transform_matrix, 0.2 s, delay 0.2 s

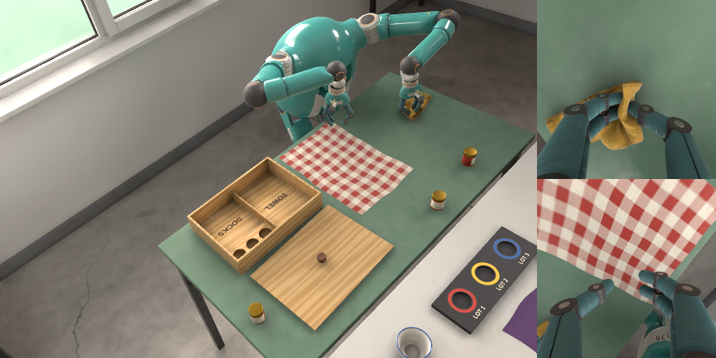R 392 -159 123, 0 0 -100, -73 -68 0, 34, tips 0 -26 145, 12 25 147, -12 25 147. L 439 172 31, 2 9 -100, -12 -99 -10, 3, tips 0 9 141, 12 -11 145, -12 -12 144. Base. Camera 1594 -989 1368, -64 26 -72, 50 86 -13
right matrix: 0.682 -0.732 0.003 0.392 -0.732 -0.682 0.001 -0.159 0.001 -0.003 -1.000 0.123; gripper: 0.034; thumb: 0.000 -0.026 0.145; index: 0.012 0.025 0.147; middle: -0.012 0.025 0.147
left matrix: 0.992 -0.122 0.016 0.439 -0.123 -0.988 0.095 0.172 0.005 -0.096 -0.995 0.031; gripper: 0.003; thumb: 0.000 0.009 0.141; index: 0.012 -0.011 0.145; middle: -0.012 -0.012 0.144
base: 0.000 0.000 0.000

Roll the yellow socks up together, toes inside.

right matrix: 0.682 -0.732 0.003 0.392 -0.732 -0.682 0.001 -0.159 0.002 -0.003 -1.000 0.123; gripper: 0.033; thumb: 0.000 -0.026 0.146; index: 0.012 0.024 0.147
left matrix: 0.992 -0.122 0.011 0.441 -0.122 -0.992 0.012 0.179 0.009 -0.013 -1.000 0.032; gripper: 0.000; thumb: 0.000 -0.010 0.132; index: 0.012 0.007 0.137; middle: -0.012 0.005 0.137
